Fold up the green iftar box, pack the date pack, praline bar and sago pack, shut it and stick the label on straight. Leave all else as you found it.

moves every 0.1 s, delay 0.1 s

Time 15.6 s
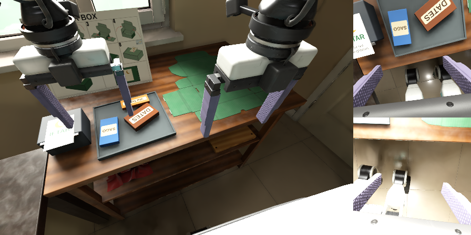C549 R530569307500600500597500525128e599482284 L453573317500600500597500526128e393511271 E484549

hold
R500498500 L500498500
R500493500e500493500 L500493500e500493500
R500488500e500488500 L500489500e500488500
R500491500e500489501 L500491500e500490500
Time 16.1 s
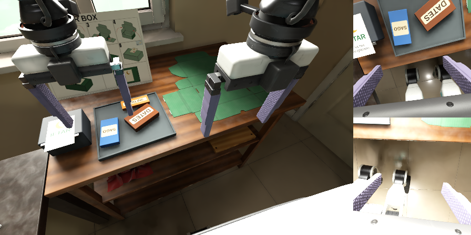C549 R530569307500600500597500526128e599483284 L453573317500600500597500526128e393511271 E484550

hold
hold
hold
hold
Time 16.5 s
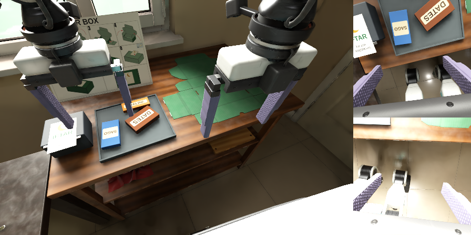C549 R530569307500600500597500525128e599482284 L453573317500600500597500526128e393511271 E484549

hold
B500500497
B500500490
B500500481
B500500474
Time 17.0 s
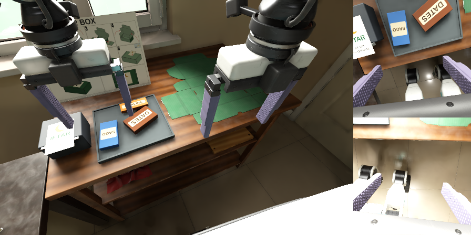C549 R530569307500600500597500525128e599482285 L453573317500600500597500526128e393511271 E484549

L501500500 B500500466
B500500459
R501500500 B500500452
B500500446
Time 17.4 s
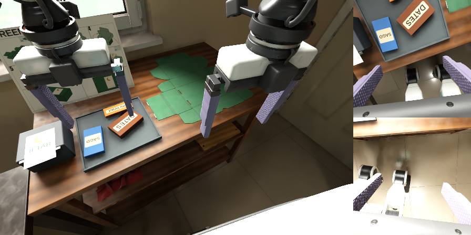C549 R530569307500600500597500525128e598482286 L453573317500600500597500526128e392511269 E484549

B500500441
L501500501 B500500435
B500500430
B500500426
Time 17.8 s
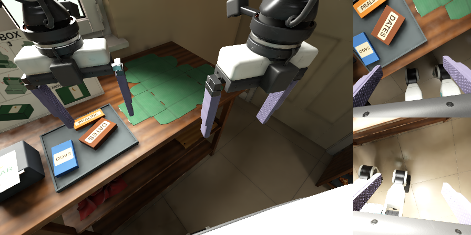C549 R530569307500600500597500525128e598483287 L453573317500600500597500526128e392511269 E484549

B500500423
B500500421
B500500419
B500500418
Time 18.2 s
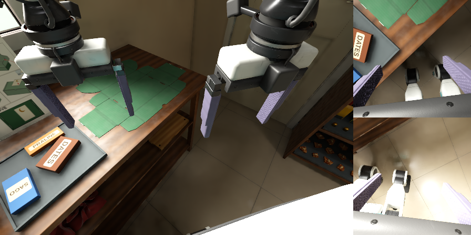C549 R530569307500600500597500525128e597483287 L453573317500600500597500526128e392511268 E484549

B500500417
B500500417
B500500419
B500500421
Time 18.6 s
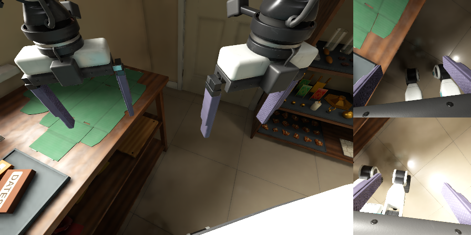C549 R530569307500600500597500525128e597483287 L453573317500600500597500526128e392511268 E484549

B500500424
B500500427
B500500431
B500500436
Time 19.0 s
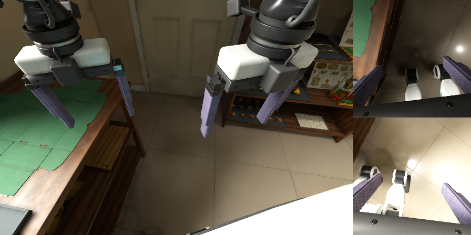C549 R530569307500600500597500525128e598483286 L453573317500600500597500526128e392511269 E484549

B500500442
B500500447
B500500454
B500500461
